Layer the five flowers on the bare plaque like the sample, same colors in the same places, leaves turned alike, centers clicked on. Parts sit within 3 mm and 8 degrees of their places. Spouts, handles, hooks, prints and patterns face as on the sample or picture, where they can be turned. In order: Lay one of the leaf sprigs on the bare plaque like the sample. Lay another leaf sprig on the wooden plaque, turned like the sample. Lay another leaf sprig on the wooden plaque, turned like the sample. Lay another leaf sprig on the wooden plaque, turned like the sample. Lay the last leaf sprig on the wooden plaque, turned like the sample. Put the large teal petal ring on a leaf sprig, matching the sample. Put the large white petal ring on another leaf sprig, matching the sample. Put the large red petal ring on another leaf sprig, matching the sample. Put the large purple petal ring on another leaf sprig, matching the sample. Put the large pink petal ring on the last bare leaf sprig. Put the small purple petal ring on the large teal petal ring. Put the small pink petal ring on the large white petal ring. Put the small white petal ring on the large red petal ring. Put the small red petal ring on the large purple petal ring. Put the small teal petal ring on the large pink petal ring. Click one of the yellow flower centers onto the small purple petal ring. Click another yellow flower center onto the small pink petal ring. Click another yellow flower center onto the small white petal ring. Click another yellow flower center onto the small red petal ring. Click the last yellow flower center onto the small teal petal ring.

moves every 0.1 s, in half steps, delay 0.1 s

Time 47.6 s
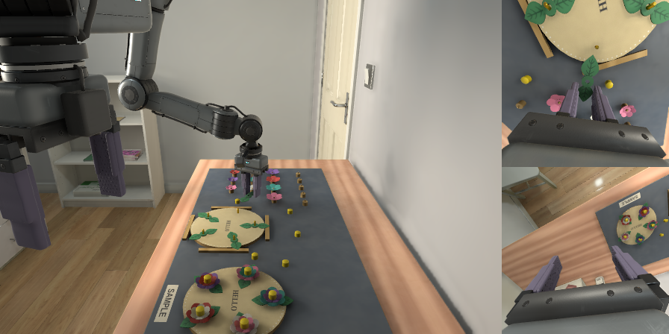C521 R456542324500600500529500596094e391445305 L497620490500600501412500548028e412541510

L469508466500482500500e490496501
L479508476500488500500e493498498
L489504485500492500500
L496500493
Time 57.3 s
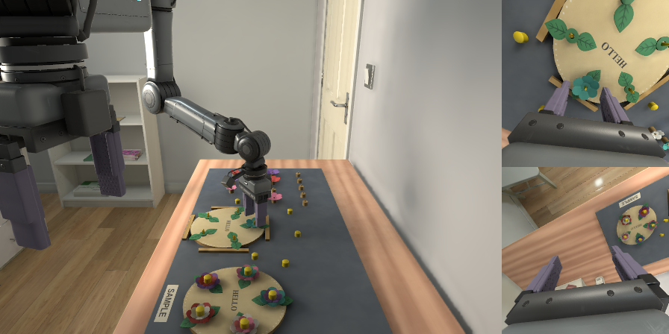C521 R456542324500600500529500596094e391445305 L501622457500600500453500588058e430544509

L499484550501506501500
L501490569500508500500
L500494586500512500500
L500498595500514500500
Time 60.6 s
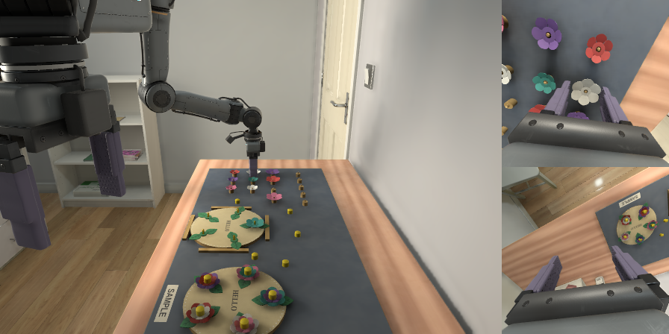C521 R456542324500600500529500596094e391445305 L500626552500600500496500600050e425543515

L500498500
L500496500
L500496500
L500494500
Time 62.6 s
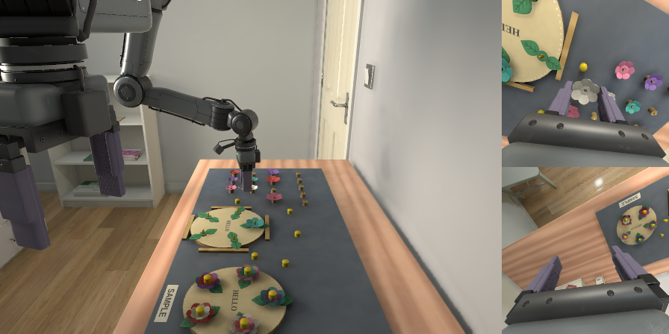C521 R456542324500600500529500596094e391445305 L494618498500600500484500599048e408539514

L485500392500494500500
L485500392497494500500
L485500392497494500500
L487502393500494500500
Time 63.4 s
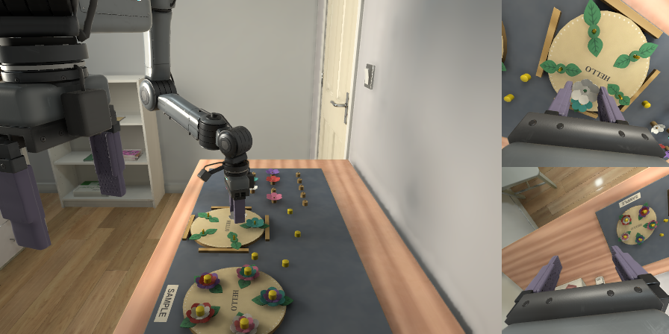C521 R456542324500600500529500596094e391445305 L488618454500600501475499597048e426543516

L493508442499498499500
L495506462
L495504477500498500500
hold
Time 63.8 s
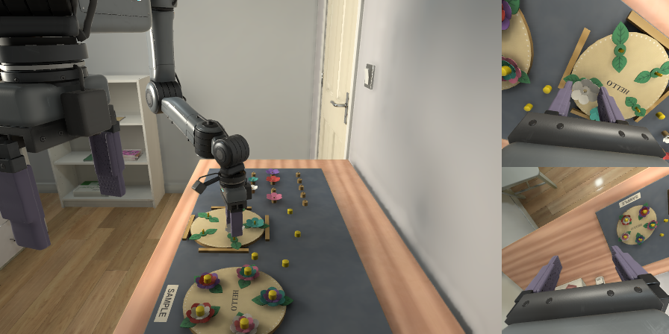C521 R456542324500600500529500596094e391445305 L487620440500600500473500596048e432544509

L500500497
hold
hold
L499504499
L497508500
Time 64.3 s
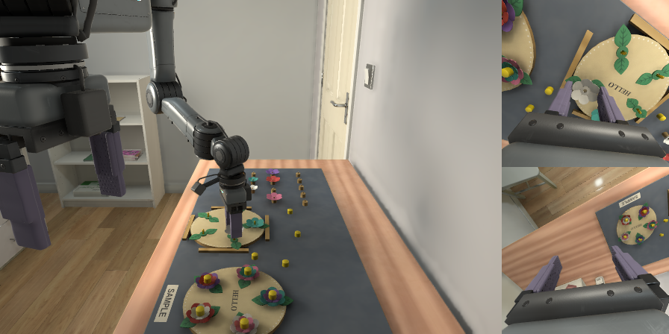C521 R456542324500600500529500596094e391445305 L487620439500600500472500596048e433544508

L497512500e503502503
L499516499e503502500
L501516501e502500496
L500516500e499500496
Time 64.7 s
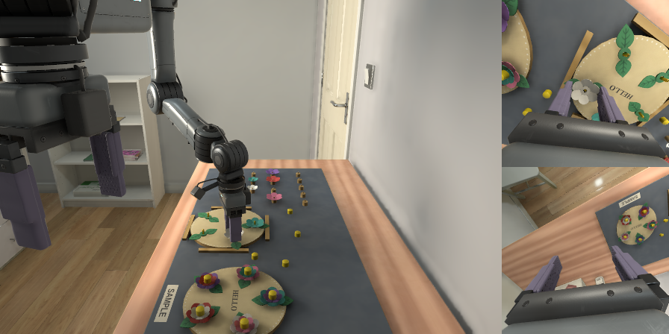C521 R456542324500600500529500596094e391445305 L486623439500600500472500596048e433544508

L500512500e500500497
L500508500500500500510e501500499
hold
hold
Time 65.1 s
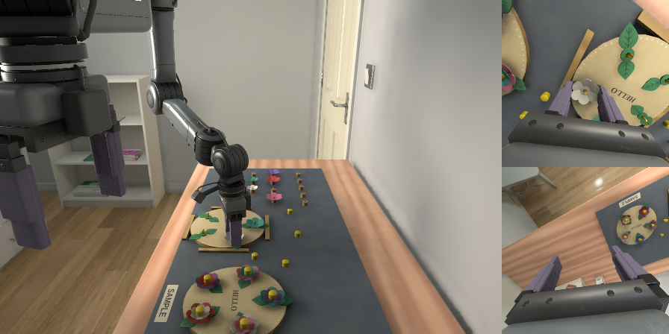C521 R456542324500600500529500596094e391445305 L486626439500600500472500596048e433544508

hold
hold
hold
hold
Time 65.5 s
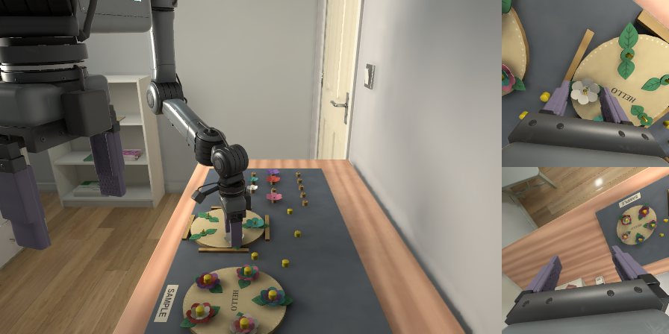C521 R456542324500600500529500596094e391445305 L486626439500600500472500596058e433544508

L500496500
L500492500
L500486500
L501480501
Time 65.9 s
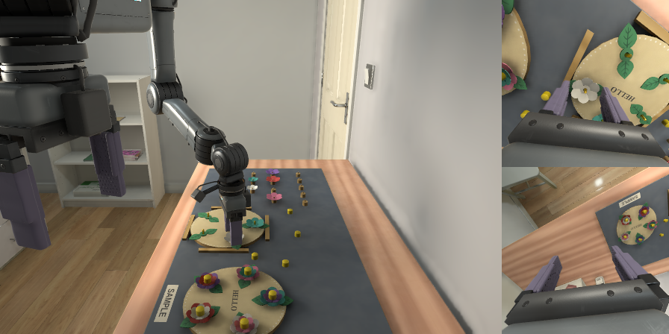C521 R456542324500600500529500596094e391445305 L486625439500600500472500596058e433544508

L504476510
L509478524
L516484548
L524490568500498500500
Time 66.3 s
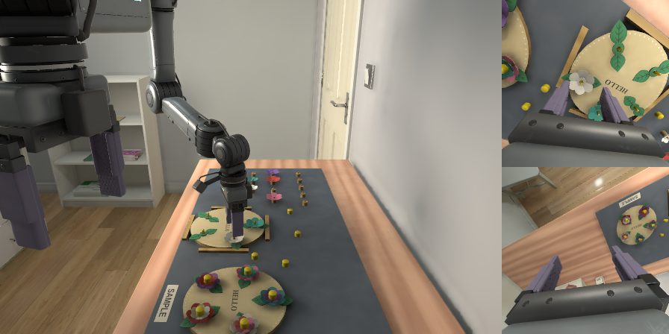C521 R456542324500600500529500596094e391445305 L488620443500600500472500596058e432544510

L528494585
L534498594
L536500599500498500500
L533500599
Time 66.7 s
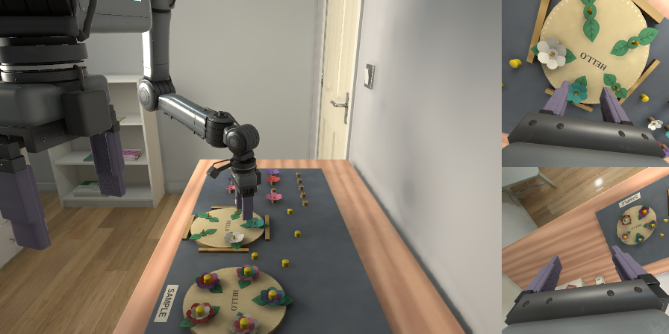C521 R456542324500600500529500596094e391445305 L494619462500600500471500596058e425543516

L533500599500498500500
L536500599
L536500599501498499500
L535500598
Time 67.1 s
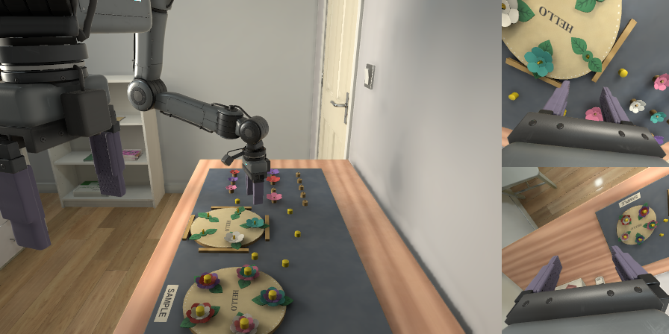C521 R456542324500600500529500596094e391445305 L501619482500600499470500595058e419542514

L533500599500498500500
L536500599
L535502598
L533502599503498500500
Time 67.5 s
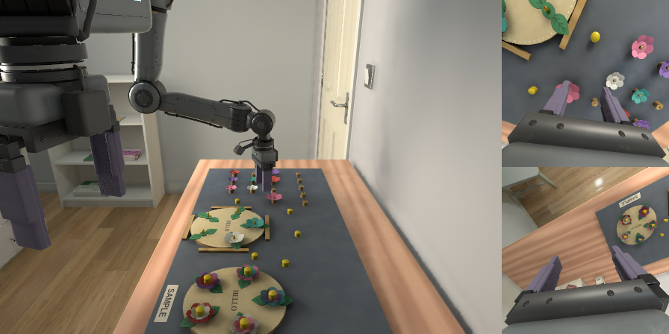C521 R456542324500600500529500596094e391445305 L509619507500600499469501595058e420543508

L532504592
L531504585500498500500
L525506569500498500500
L519506553
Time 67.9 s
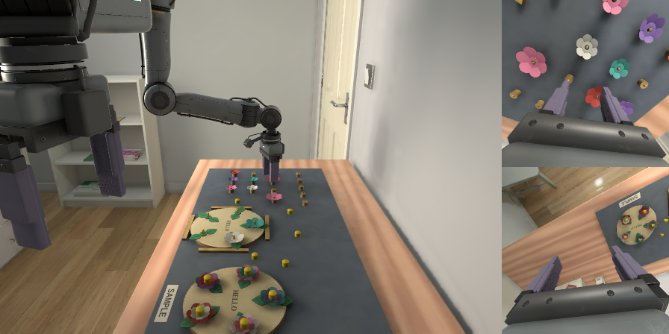C521 R456542324500600500529500596094e391445305 L516620526500600499468501595058e429544508

L511504536
L506502522
L504502507
hold
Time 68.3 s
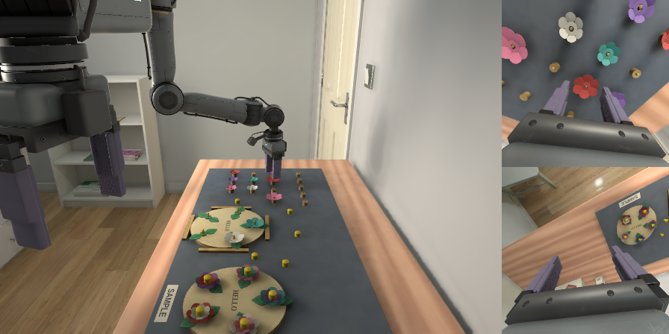C521 R456542324500600500529500596094e391445305 L518621533500600500468500595058e434544510

L500500500
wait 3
L500506500
L499514501
L499520501
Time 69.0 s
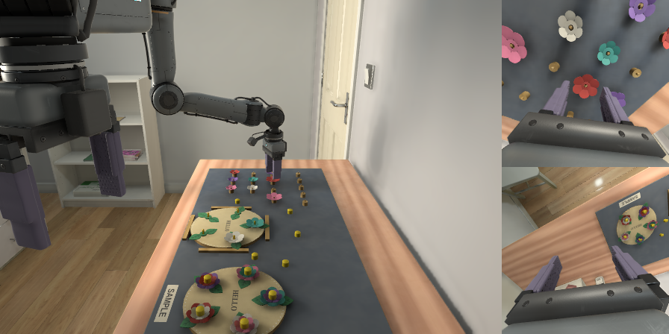C521 R456542324500600500529500596094e391445305 L518621533500600500468500595058e434544510

L500520500e503498516
L503516500
L501512501500500500490
hold
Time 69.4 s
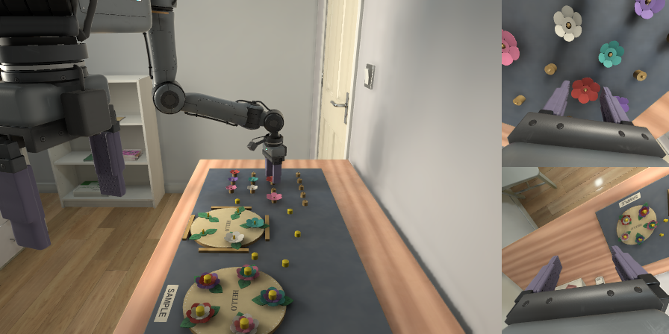C521 R456542324500600500529500596094e391445305 L518625534500600500468500595058e435544513

L500498500
hold
L500496500
hold
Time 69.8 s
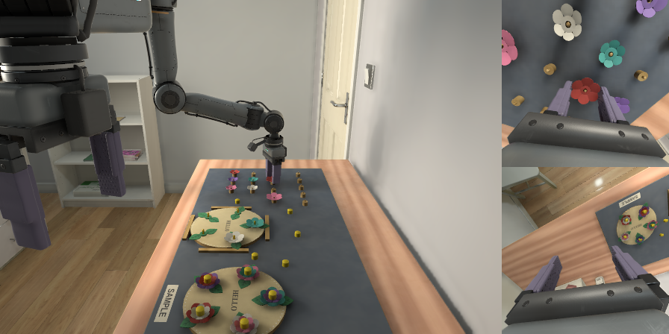C521 R456542324500600500529500596094e391445305 L518626533500600500468500595049e435544513

L499498499
L500494500
L500490500
L500484500
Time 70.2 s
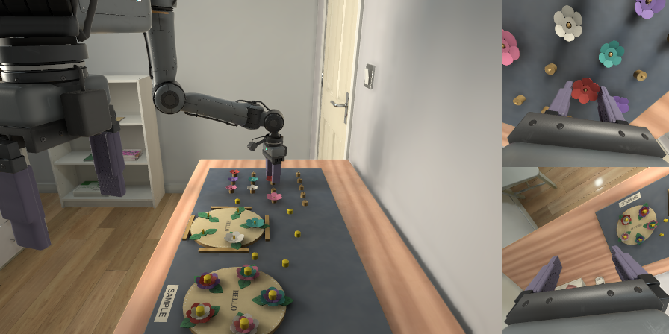C521 R456542324500600500529500596094e391445305 L518625533500600500467500595048e435544513

L499480499
L493476490
L485476478
L472484458500504500500
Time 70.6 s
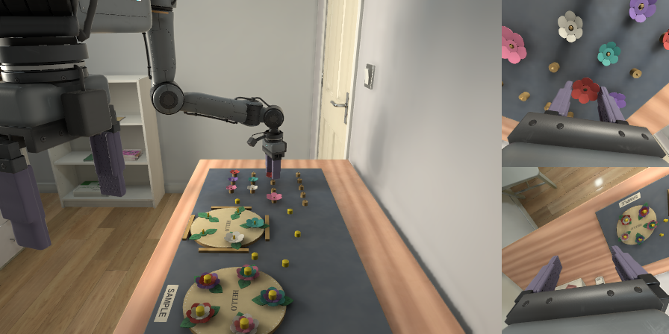C521 R456542324500600500529500596094e391445305 L518621533500600500467500595048e433544510

L462490437500506500500
L451496423500506500500
L445498412500508500500
L442500409500508500500
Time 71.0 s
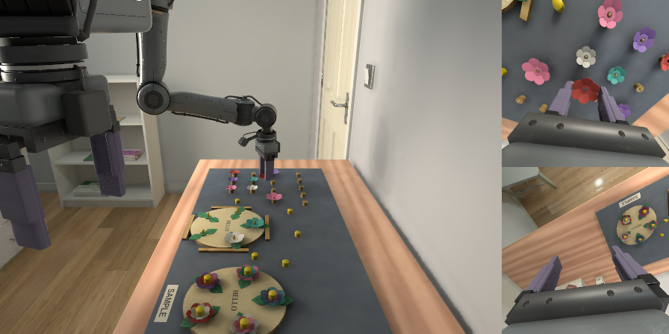C521 R456542324500600500529500596094e391445305 L510618520500600500471500596048e423543508

L444500408500508500500
L445500410499508501500
L445502410499508501500
L444502408500508500500
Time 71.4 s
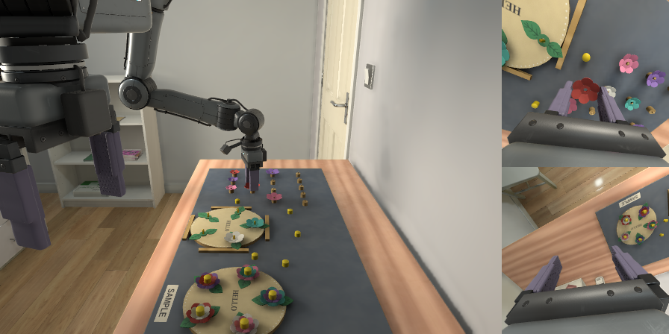C521 R456542324500600500529500596094e391445305 L497617499500600500477500597048e411540513

L444500408500508500500
L444500408497508500500
L444500408497508500500
L442500407499510501500
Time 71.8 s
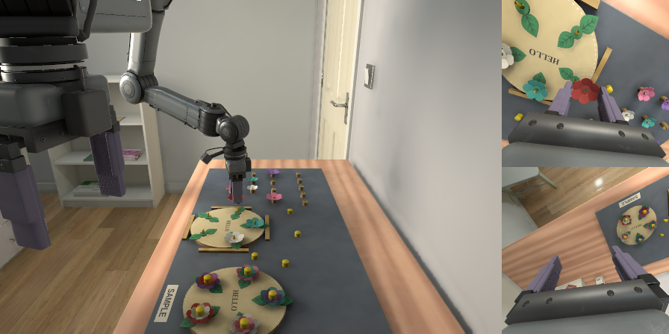C521 R456542324500600500529500596094e391445305 L485618479500600500483500598048e410538523

L445502410500510500500
L448506415500508500500
L451510425499506501500
L459508434499506501500
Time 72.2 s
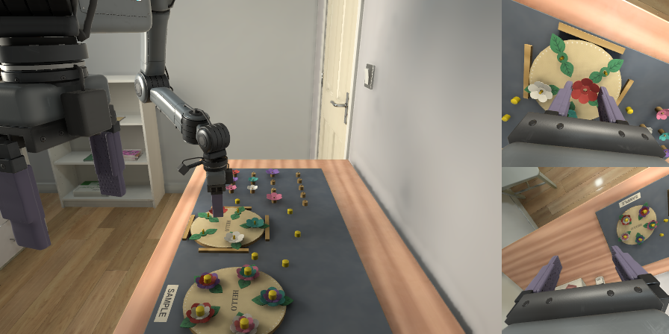C521 R456542324500600500529500596094e391445305 L473618460500600501489499599048e420539528

L468508450
L479506468500502500500
L487504480500502500500
L495502491
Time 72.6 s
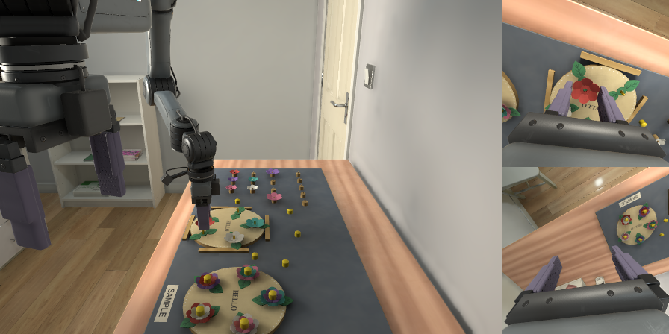C521 R456542324500600500529500596094e391445305 L466620448500600500492500600048e425541525

hold
hold
L500504500
L500508500
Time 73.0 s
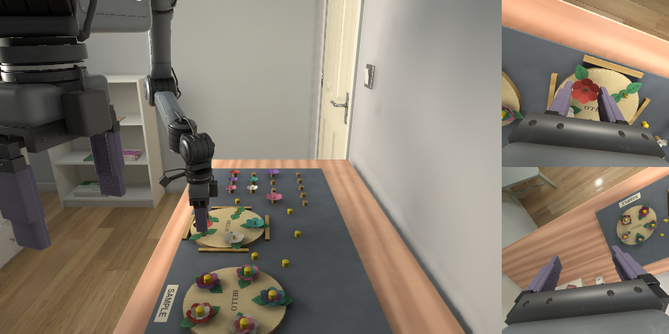C521 R456542324500600500529500596094e391445305 L465620447500600500493500600048e426542525

L500512500
L500514500
L500516500
L500514500
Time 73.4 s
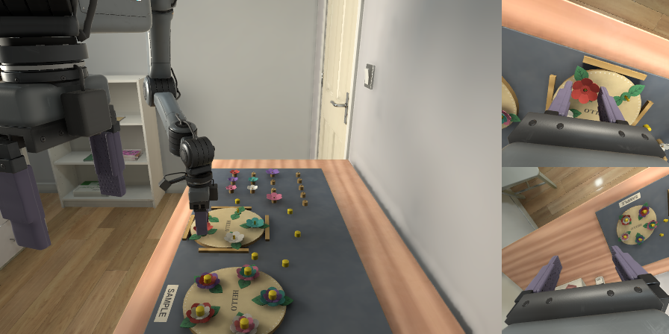C521 R456542324500600500529500596094e391445305 L465623447500600501493499600048e426542524

L500512500
L500508500500500500510
L500504500
hold
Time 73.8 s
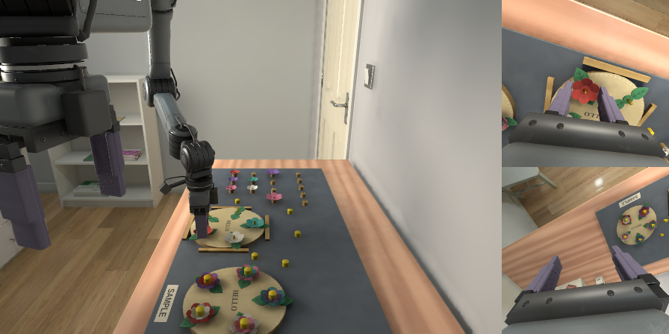C521 R456542324500600500529500596094e391445305 L465626447500600500493500600048e425542523

hold
hold
L500500500
hold
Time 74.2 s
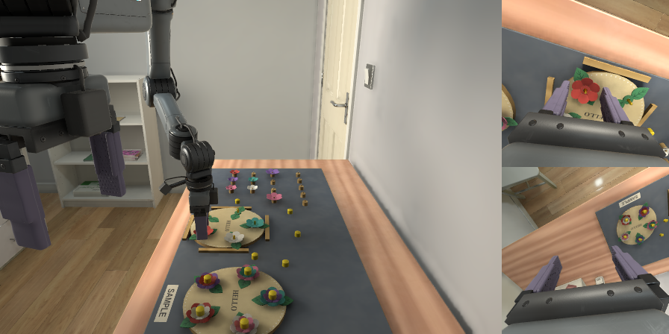C521 R456542324500600500529500596094e391445305 L465626447500600500493500600058e425542523

L500496500
L500492500
L500486500
L501480501
L505478509500502500500
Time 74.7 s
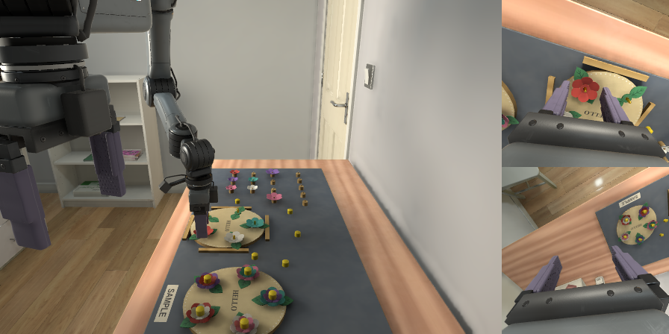C521 R456542324500600500529500596094e391445305 L465624447500600501493499600058e425542523

L512478522
L522484542500504500500
L531490561500506500500
L539494576500506500500
